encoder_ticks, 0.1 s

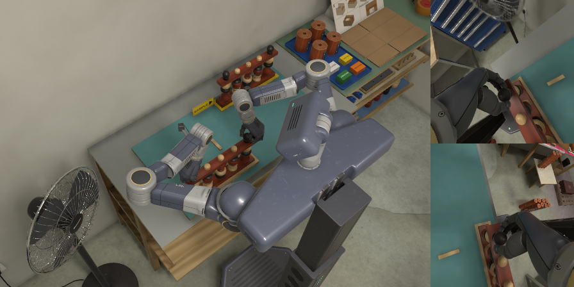R joints 33 88 -98 98 93 -98 -157, 411 -145 225, 25 24 -94, -69 -64 -34, 31, tips 15 23 125, 24 69 125, 6 69 125, -10 40 66, -22 39 60. L joints 33 92 -101 104 84 -95 163, 413 139 226, 1 -35 -94, 2 -94 35, 29, tips 15 -23 125, 24 -68 126, 6 -68 125, -10 -40 64, -21 -39 58. Torso joints 685. Base. Camera -302 617 1650, 44 -36 -82, -63 -78 1
2422,3049,935,3168,3111,932,261,31,15,23,125,24,69,125,6,69,125,-10,40,66,-22,39,60,2423,3093,897,3236,3002,971,3900,29,15,-23,125,24,-68,126,6,-68,125,-10,-40,64,-21,-39,58,685,0,0,2048

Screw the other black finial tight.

2421,3048,934,3169,3111,932,262,16,15,25,124,24,68,125,7,69,125,-10,40,66,-21,39,60,2425,3093,897,3237,3002,971,3899,14,17,-42,120,23,-61,124,6,-60,123,-10,-40,61,-20,-39,56,685,0,0,2048
